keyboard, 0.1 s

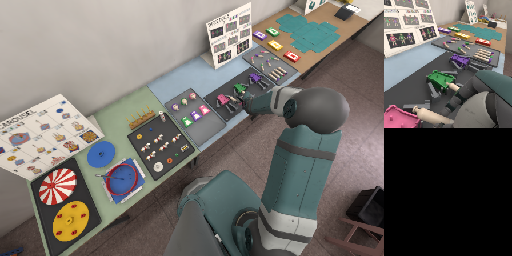R 273 711 504, -38 86 34, 70 2 71, 5, tips 16 32 124, 16 59 125, 7 45 65. Base. Head 53 66. Camera 1601, 0 91 41, 100 0 0

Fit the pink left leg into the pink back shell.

> f9 x5
